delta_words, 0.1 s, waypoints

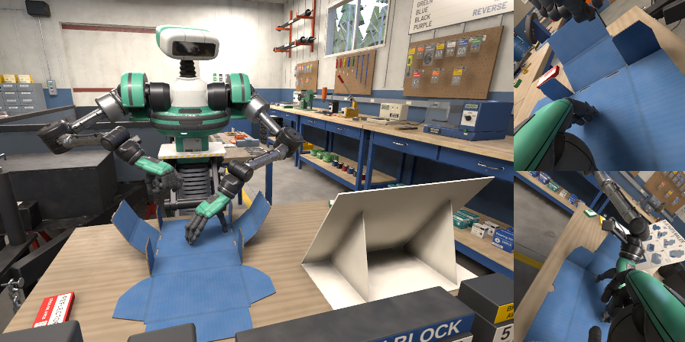R -284 325 830, 12 99 1, 99 -12 5, 22, tips 17 21 106, 17 72 108, 6 44 74, -10 40 66, -21 39 59. L -152 436 781, -2 100 -2, 87 3 50, 96, tips 15 11 122, 21 -106 124, 4 -107 125, -12 -107 122, -28 -103 103. Base. Camera 1252, 0 29 96, 100 0 0

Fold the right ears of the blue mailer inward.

R left 42 down 34 away 30 tipaway 1 ccw 7 tipleft 2t500500500i500500500m500500500r500501499l500500500 L right 1 down 13 away 2 tipaway 2 ccw 1 close 8t501496501i500500500m498501502r499500500l500499499 B500500501
